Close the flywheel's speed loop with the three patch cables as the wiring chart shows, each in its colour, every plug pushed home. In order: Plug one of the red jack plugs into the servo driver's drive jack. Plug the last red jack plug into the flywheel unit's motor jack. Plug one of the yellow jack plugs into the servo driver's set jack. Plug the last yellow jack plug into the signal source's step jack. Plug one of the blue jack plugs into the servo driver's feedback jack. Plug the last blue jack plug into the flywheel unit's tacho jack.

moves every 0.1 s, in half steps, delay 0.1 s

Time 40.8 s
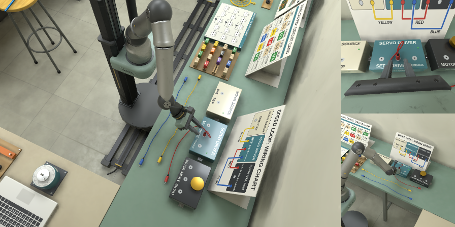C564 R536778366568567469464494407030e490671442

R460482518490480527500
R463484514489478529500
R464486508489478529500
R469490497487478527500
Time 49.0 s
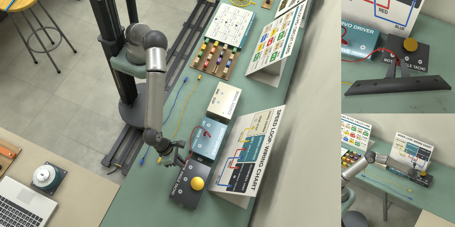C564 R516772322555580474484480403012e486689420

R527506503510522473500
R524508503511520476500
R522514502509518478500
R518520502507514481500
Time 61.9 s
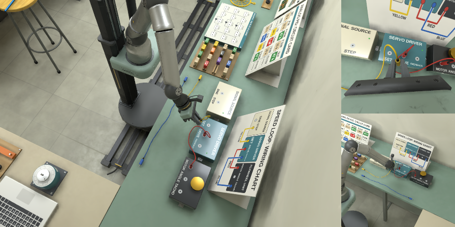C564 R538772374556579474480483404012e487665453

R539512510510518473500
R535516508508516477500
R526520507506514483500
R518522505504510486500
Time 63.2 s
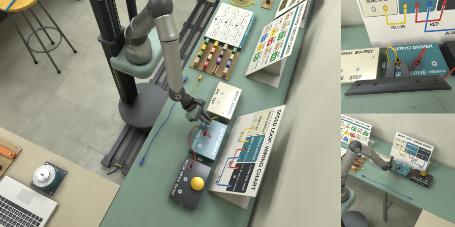C564 R549778376569565469459500409012e491669447

R498512499
R500514500
R499516502
R499516502
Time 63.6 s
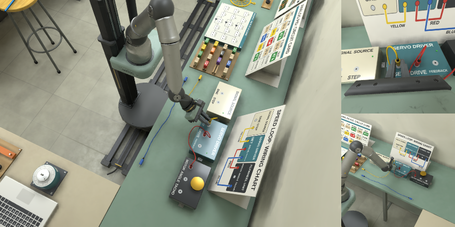C564 R549781376570564469459501409012e492670446

R500520500
R500520500500500500500
R500520500
R500520500
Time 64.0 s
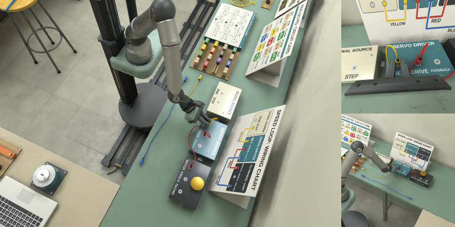C564 R549783376571563468459501409012e494672444

hold
hold
R500504500
R500498500
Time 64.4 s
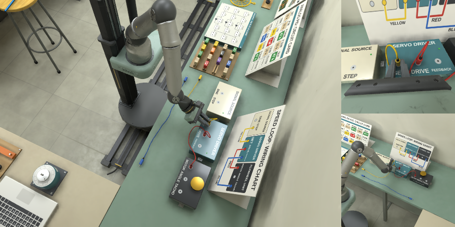C564 R549784376571562468459501409012e494672444

R500496500
hold
hold
R500496500500500500518
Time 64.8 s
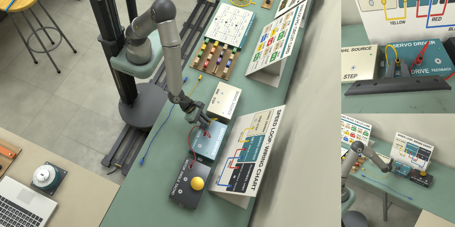C564 R549784376570564468459501409012e494672444

hold
hold
hold
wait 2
R496496502
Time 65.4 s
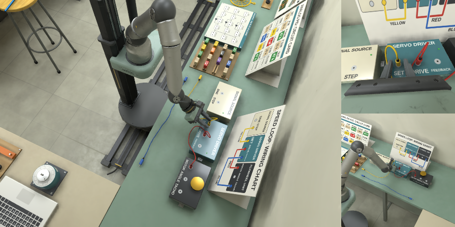C564 R549783376571563468459501409030e494672445

R490492505
R479484511502502501500
R471478512506504502500
R463474514512508503500
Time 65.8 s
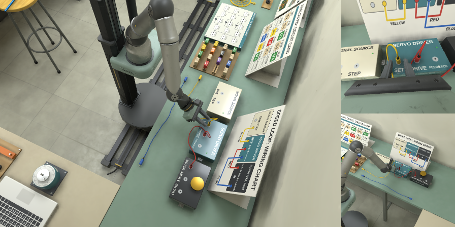C564 R546781378570564468458502409030e492670446

R459476517517512506500
R459478519522518509500
R461480520527520510500
R464484523529520511500
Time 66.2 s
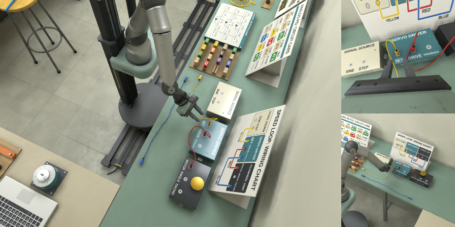C564 R537775382563572471448512416030e484664453

R468488525529522511500
R478492531529522511500
R490496539529520511500
R498502544530522509500
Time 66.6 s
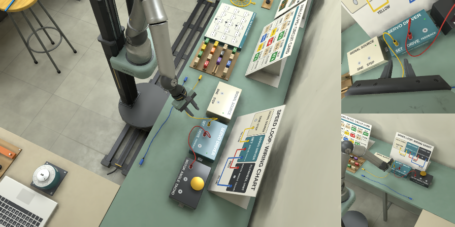C564 R531773388553582478434524429030e480660459

R504506550531522510500
R506506551530522512500
R507504552529522511500
R507504552529522511500
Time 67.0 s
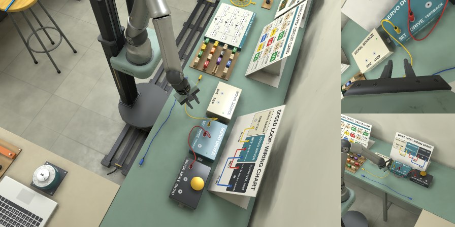C564 R532774399543590490421532447030e481659465

R507504552530522509500
R507504549530522509500
R506504551529520511500
R507504552529520511500
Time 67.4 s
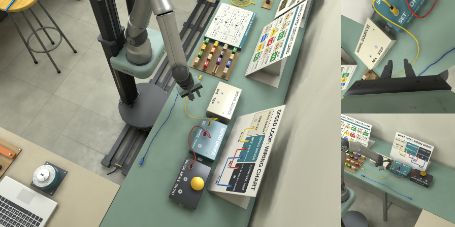C564 R533775410535593503412535469030e483659468

R509504553530522509500
R507504552530522509500
R507502552529520511500
R510502551529520511500
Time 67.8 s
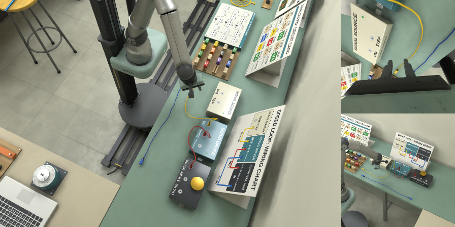C564 R535775422530594518406532491030e486659469

R510502551529522511500
R507502552530522509500
R507502552530520509500
R508502550530520509500
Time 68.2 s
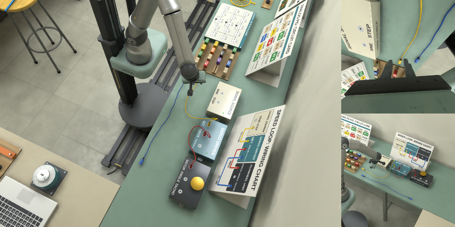C564 R536776433527590534404523513030e488660470

R511504550529520511500
R508512543527520510500
R506522535528522508500
R503532521525520509500
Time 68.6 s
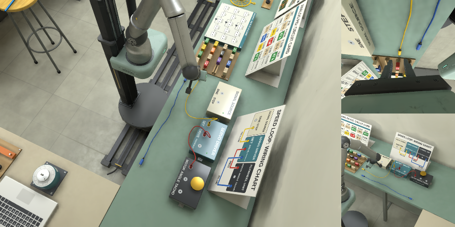C564 R538778443526584548406511532030e492662469

R502536511522516507500
R501530506516510505500
R499520502510506504500
R501510503
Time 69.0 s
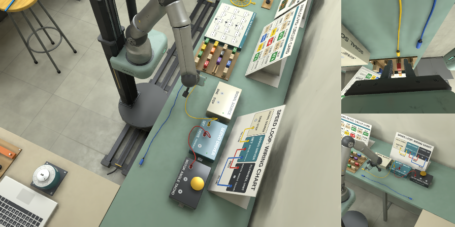C564 R539785446527577557410501543030e500667463

R500504500
hold
hold
R501504503
R505510508e511506505
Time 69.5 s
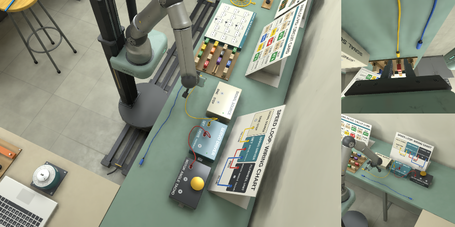C564 R539785446528577558410500543030e501668462

R508518514
R509524520
R509528523
R511532524
